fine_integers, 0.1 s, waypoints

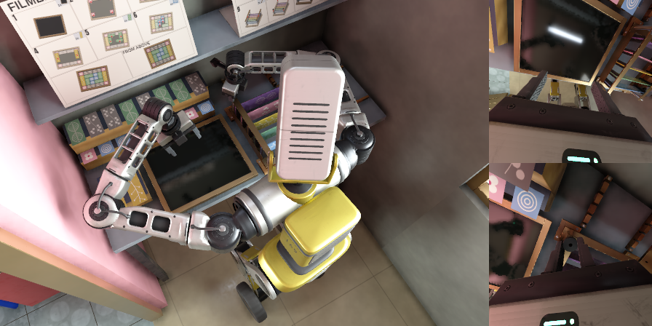R 533 -124 936, 16 -2 -99, 54 -83 10, 26. L 388 149 1048, -2 -21 -98, 0 -98 21, 85. Base. Camera -210 321 2049, 38 -25 -89, -57 -82 -1
53262,-12418,93610,29416,8811,2248,2566,38773,14940,104780,29303,-101,-323,8529,0,0,0

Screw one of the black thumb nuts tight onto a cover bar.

53234,-12426,93630,30639,4274,2324,0,38734,14882,104802,29172,-132,-330,8529,-19,1,-2
